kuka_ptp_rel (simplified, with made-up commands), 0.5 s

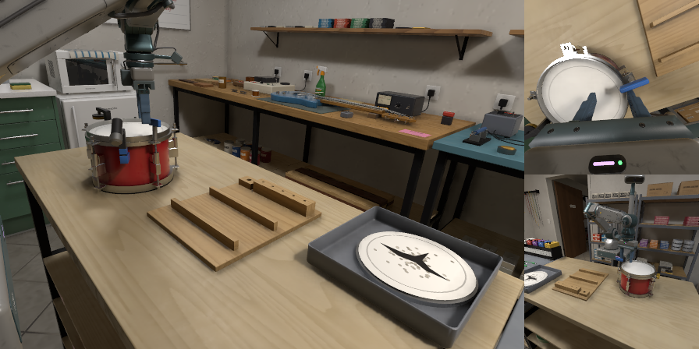R joints 7 57 77 92 -57 78 -89, 493 327 194, 0 -1 -100, -24 -97 1, 56. Torso joints 572. Base. Camera 198 -491 381, 60 70 -37, 77 -63 6

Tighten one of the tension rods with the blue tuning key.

PTP_REL {A1 1.30, A2 1.84, A3 0.40, A4 -3.17, A5 -1.48, A6 1.93, A7 -13.19}
GRIP(56.3)
